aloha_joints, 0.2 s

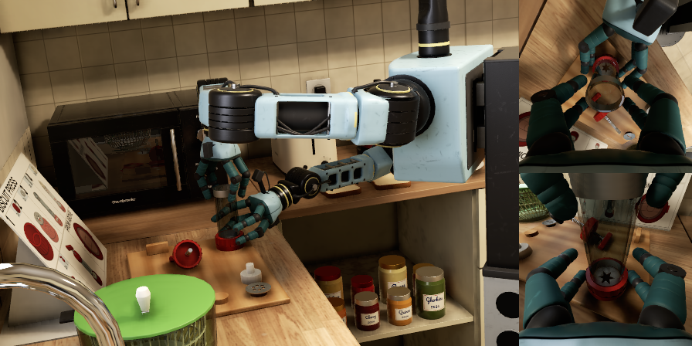R joints 35 19 -67 95 -145 17 -86, 487 150 52, 45 85 -26, 88 -47 1, 73, tips 19 -45 131, 19 44 131, -19 39 131, -19 -36 132. L joints 99 40 -97 98 -84 88 -129, 489 153 139, 1 0 -100, -99 11 -1, 49, tips 19 33 131, 19 -32 131, -19 -32 131, -19 32 131. Torso joints 754. Base. Camera -326 1441 589, 47 -84 -26, -88 -46 -10
[1.736, 0.704, -1.689, 1.708, -1.459, 1.536, -2.260, 0.44, 0.019, 0.033, 0.131, 0.019, -0.032, 0.131, -0.019, -0.032, 0.131, -0.019, 0.032, 0.131, 0.608, 0.340, -1.166, 1.661, -2.532, 0.305, -1.500, 0.65, 0.019, -0.045, 0.131, 0.019, 0.044, 0.131, -0.019, 0.039, 0.131, -0.019, -0.036, 0.132, 0.754, 0.000, 0.000, 0.000]

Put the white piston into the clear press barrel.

[1.762, 0.702, -1.670, 1.700, -1.434, 1.571, -2.264, 0.43, 0.019, 0.033, 0.130, 0.019, -0.032, 0.131, -0.019, -0.032, 0.131, -0.019, 0.033, 0.130, 0.607, 0.339, -1.167, 1.660, -2.532, 0.304, -1.500, 0.66, 0.019, -0.045, 0.131, 0.019, 0.045, 0.131, -0.019, 0.020, 0.129, -0.019, -0.020, 0.130, 0.754, 0.000, 0.000, 0.000]
